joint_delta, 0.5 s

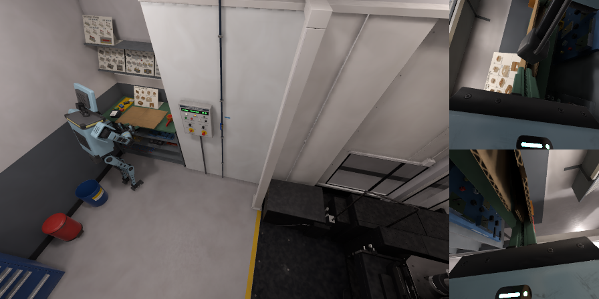R joints 41 6 -80 80 -58 -89 6, 492 -32 883, 96 -27 -2, 3 4 100, 3. L joints 66 39 -118 110 -57 -76 34, 439 124 895, 95 -31 -2, -3 -4 -100, 3. Torso joints 503. Base. Camera -466 -2109 2589, 55 36 -75, 54 -84 0

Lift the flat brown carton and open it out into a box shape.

R530526461515463483387497 L522531538574471467585497 B500500500
